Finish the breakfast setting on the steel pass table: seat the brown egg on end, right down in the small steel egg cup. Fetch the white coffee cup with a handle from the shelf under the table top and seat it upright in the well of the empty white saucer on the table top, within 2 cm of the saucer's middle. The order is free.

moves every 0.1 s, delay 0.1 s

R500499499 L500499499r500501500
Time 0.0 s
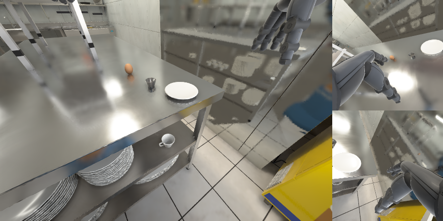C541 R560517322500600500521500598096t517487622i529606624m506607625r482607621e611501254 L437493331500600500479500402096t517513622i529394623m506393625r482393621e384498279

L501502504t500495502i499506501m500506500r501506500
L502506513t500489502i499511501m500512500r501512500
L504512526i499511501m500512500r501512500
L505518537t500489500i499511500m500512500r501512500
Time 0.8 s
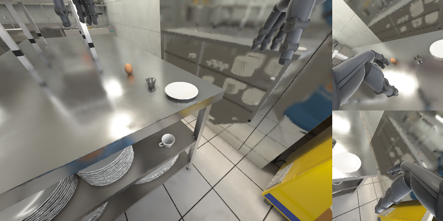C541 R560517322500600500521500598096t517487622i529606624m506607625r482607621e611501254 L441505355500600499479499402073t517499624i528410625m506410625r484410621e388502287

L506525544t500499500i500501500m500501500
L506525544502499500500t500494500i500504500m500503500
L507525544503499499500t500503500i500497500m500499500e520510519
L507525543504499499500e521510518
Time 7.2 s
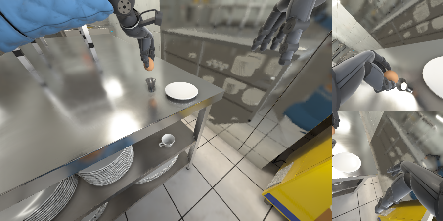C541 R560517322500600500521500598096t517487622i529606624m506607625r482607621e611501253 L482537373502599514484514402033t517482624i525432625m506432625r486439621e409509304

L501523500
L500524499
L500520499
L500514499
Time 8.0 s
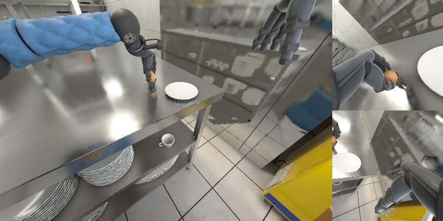C541 R560517322500600500521500598096t517487622i529606624m506607625r482607621e611501253 L483552373502599514484514402033t517482624i525432625m506432625r486439621e408516306

hold
R500499499
L500501499t500493499i500504499m500503499
Lt500498500i500501500m500501500
Lt500501500i500499500m500499500r500499500
Lt500501500i500499500m500499500r500498500
L499500499t500502500i500498500m500498500r500497500
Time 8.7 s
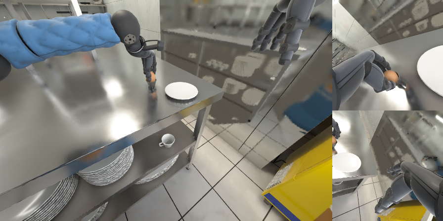C541 R560517322500600500521500598096t517487622i529606624m506607625r482607621e611502254 L483552373502599514484514402035t517482624i526431625m506431625r486439621e407516306

Lt500502500i500498500m500497500r500497500
Lt500505500i501493500m500492500r499493500
Lt500509499i501488499m500488499r498483500
L500498499t500512499i502484499m500485499r498477500
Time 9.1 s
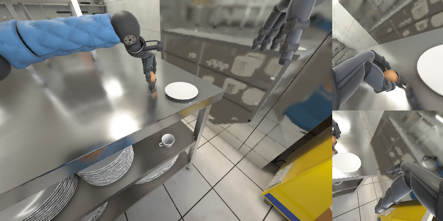C541 R560517322500600500521500598096t517487622i529606624m506607625r482607621e611502253 L483553373502599514484514402041t517485624i526428625m506427625r486435621e407516306

Lt500513500i502484500m500485500
Lt500508500m500490500r499486500
Lt500503500
Li500499500
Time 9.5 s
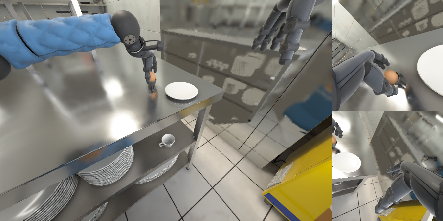C541 R560517322500600500521500598096t517487622i529606624m506607625r482607621e611501253 L483553373502599514484514402073t517499624i528409625m506410625r484412621e407516306

hold
L500497499e502498500
L499489498e503494499
L497479497e502492498
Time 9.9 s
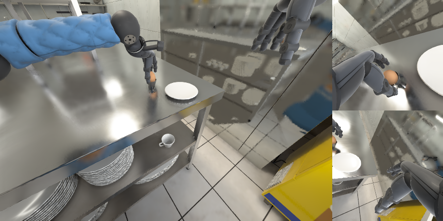C541 R560517322500600500521500598096t517487622i529606624m506607625r482607621e611501253 L483552373502599514484514402074t517499623i528408625m506408625r483408621e407515306

L491466494e499489495
L484459491e494487492
L474457488e486488488
L465461485e477492484
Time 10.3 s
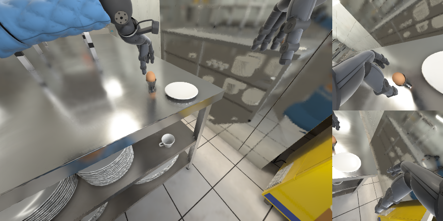C541 R560517322500600500521500598096t517487622i529606624m506607625r482607621e611501253 L479540371502599514484514402074t517499623i528408625m506408625r483408621e405510303

L459470484e475496484
L459476484
L467484488
L478490492
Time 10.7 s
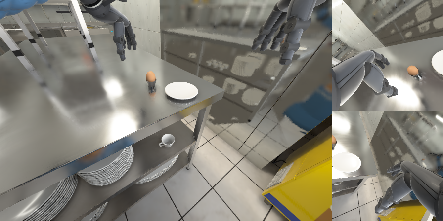C541 R560517322500600500521500598096t517487622i529606624m506607625r482607621e611501253 L465527365502599514484514402074t517499623i528408625m506408625r483408621e393508295

L490496495
L497498497
L500498499
hold
